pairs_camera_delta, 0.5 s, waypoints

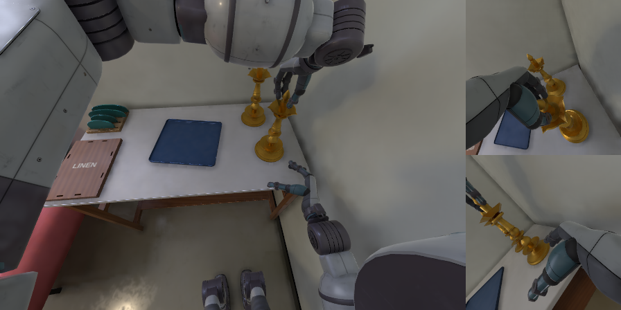R 201 79 626, -66 -35 67, 73 -52 45, 119, tips 21 -14 152, 30 130 154, 6 130 155. L 189 -202 551, -1 57 82, 30 78 -54, 38, tips 22 -29 153, 33 -87 154, 9 -87 155. Camera 650, 0 -57 -82

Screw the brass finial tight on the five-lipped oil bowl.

R: position x=+0 y=+0 z=+0 thumb thumb_x=+0 thumb_y=+0 thumb_z=+0 index index_x=+0 index_y=+0 index_z=+0 middle middle_x=+0 middle_y=+0 middle_z=+0 | L: position x=+0 y=+4 z=+7 rotation rx=+0.1 ry=+0.1 rz=+0.0 grip=-4 thumb thumb_x=+0 thumb_y=-3 thumb_z=+0 index index_x=+0 index_y=+3 index_z=+0 middle middle_x=+0 middle_y=+4 middle_z=+0
